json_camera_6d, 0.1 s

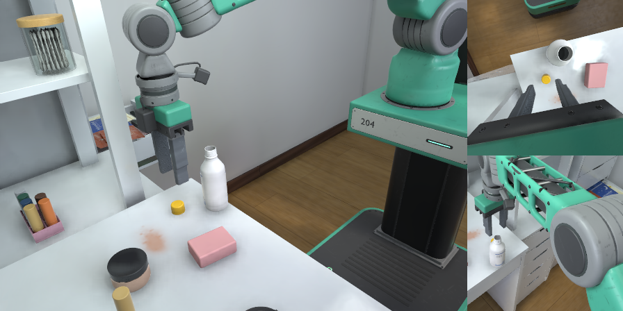R -115 30 673, 6 87 49, 65 34 -68, 46. Camera 438, -6 -87 -49
{"arm": {"position": [-0.115, 0.030, 0.673], "rotation": [0.758, -0.363, 0.543, 0.650, 0.337, -0.681], "gripper": 0.046}}

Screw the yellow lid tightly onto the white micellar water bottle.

{"arm": {"position": [-0.116, 0.055, 0.683], "rotation": [0.757, -0.356, 0.547, 0.650, 0.337, -0.681], "gripper": 0.046}}
